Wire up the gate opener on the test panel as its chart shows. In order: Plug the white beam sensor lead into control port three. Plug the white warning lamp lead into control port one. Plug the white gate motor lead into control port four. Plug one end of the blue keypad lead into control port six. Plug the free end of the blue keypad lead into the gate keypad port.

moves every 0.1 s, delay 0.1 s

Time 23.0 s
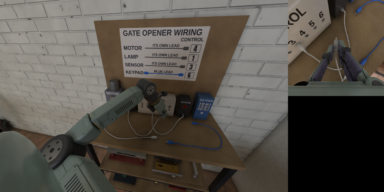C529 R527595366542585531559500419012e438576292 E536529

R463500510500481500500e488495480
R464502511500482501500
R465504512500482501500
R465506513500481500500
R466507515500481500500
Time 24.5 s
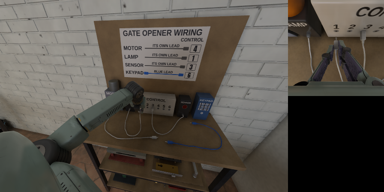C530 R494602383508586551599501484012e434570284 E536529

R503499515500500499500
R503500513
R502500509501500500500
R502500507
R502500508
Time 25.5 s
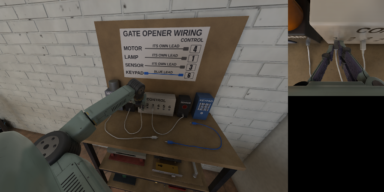C529 R495601391508586550599500484012e438570291 E536529

R500500499
hold
R500499499
hold
hold
R500499499500500500516
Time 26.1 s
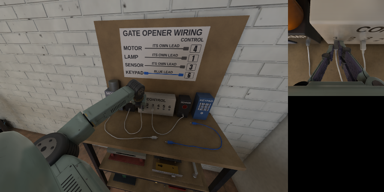C530 R495602391508585551599500484012e437570289 E536529

hold
hold
hold
hold
hold
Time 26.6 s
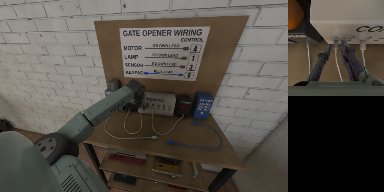C530 R495601390508585551599500484028e437570289 E536529

R500499499
R500497498500501500500
R500492494500506500500
R500488489500513500500
R501486483500517500500
R502486477500519500500
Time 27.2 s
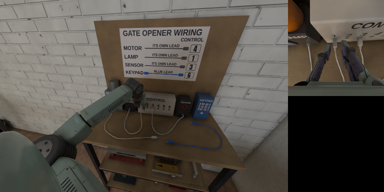C530 R495597387515585550596500471028e434571285 E536529

R503487473499519500500
R505489471499519500500
R506493471499520500500
R506496470499520500500
R507498469500520500500
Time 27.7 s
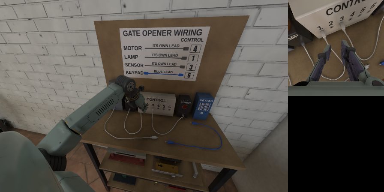C530 R498591372531586541579500439028e430575278 E536529

R507500469499519500500
R508503470499519500500
R508506470499520500500
R508508470499520500500
R508511471499520500500
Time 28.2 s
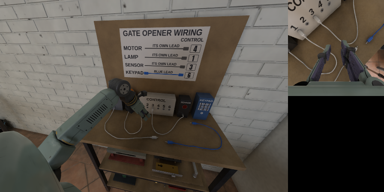C530 R502593355544586527552501414028e428582273 E536529

R508515474499520500500
R508518478499520500500
R507519484499520500500
R505518489499520501500
R503514494500518501500
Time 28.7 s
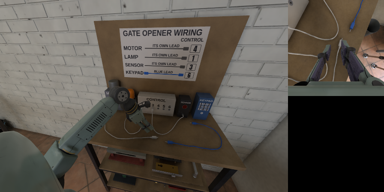C529 R506601343551586509517500401028e428592274 E536529

R502509498500515500500
R501505499499510500500
hold
R500501500500501500500
hold
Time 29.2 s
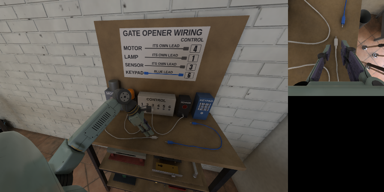C530 R507605342551586499498500400028e430594277 E536529

hold
hold
R506507500
R512515500
R511519500
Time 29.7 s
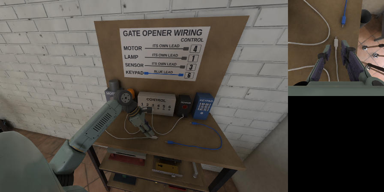C530 R510608342551586499498500400028e430596278 E536529

R506519499
R503515500
R501509500
R500504500
hold
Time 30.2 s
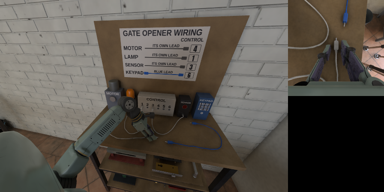C530 R511615342551586499498500400028e431600277 E536529

hold
R500501500500500500479
hold
hold
hold
hold
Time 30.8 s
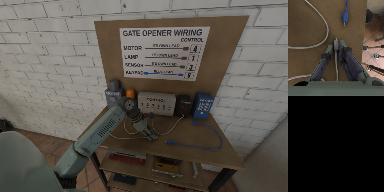C530 R511615342551586499498500400013e431600277 E536529

hold
hold
hold
R500498500500499500500
R500496500500497500500
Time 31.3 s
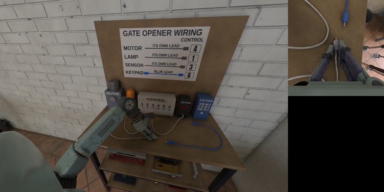C530 R511615342551586499498500400012e431600277 E536529

R501492501500492500500
R501487502500486500500
R501482504500483500500
R502478506501481500500
R504477509501481500500
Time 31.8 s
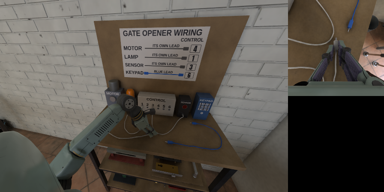C530 R512607344549586512524500403012e429594275 E536529

R505478511500481500500
R507481514500481499500
R508483517500481499500
R508487520500481500500
R509490522500481500500
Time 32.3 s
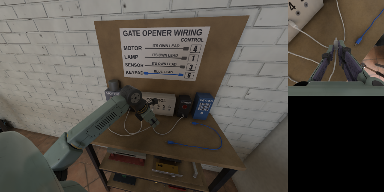C529 R516597352542586529557500418012e430581279 E536529

R510494522501481500500
R510497522501481500500
R509500523501481500500
R509504524500481500500
R508507523500481500500
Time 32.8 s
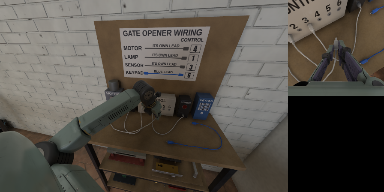C529 R521596365529586541582500443012e435571287 E536529

R507509522501481500500
R505510521501481500500
R504510520500481500500
R503508517500482500500
R502505512501485500500
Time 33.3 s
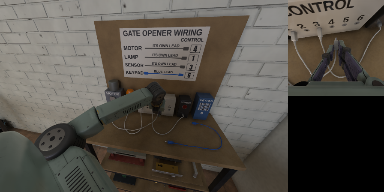C530 R524601376513586549597500475012e442564295 E536529

R501502508501490500500
R501500506500496500500
R500500504
hold
hold
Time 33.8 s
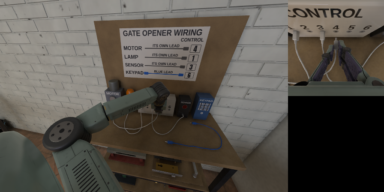C530 R524601379508586550599500484012e445563298 E536529

hold
R501500507
R502501513
R502501513
R502500509
R502499507
